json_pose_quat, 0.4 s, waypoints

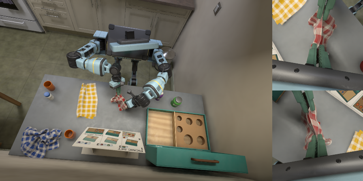R 553 -30 162, 49 19 -85, 66 -71 22, 3. L 614 35 159, -22 -47 -85, -67 71 -22, 7. Base. Camera 973 3 1111, -44 10 -90, -6 99 13
{"right": {"position": [0.553, -0.030, 0.162], "rotation": [0.010, 0.886, 0.378, 0.270], "gripper": 0.003}, "left": {"position": [0.614, 0.035, 0.159], "rotation": [0.192, 0.331, -0.904, 0.192], "gripper": 0.007}, "base": [0.000, 0.000, 0.000]}

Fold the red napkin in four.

{"right": {"position": [0.600, -0.026, 0.176], "rotation": [0.033, 0.840, 0.457, 0.291], "gripper": 0.005}, "left": {"position": [0.649, 0.048, 0.173], "rotation": [0.154, 0.385, -0.876, 0.247], "gripper": 0.006}}
